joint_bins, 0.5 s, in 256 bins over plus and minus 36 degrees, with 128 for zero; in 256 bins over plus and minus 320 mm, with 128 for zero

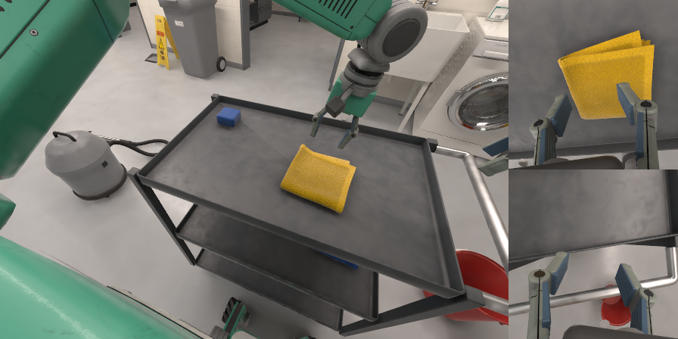R joints 102 53 88 100 -74 -77 -23, 539 -270 973, 12 32 -94, 94 -34 0, 58. L joints 123 -3 52 77 -50 -73 55, 530 17 942, 1 14 -99, -9 -99 -14, 56. Torso joints 240. Base. Head 23 47. Camera 117 28 1242, 62 27 -74, 39 -92 0

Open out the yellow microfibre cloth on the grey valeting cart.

126 126 126 130 126 132 132 98 120 110 127 109 129 127 128 94 128 128 128 128 128 128
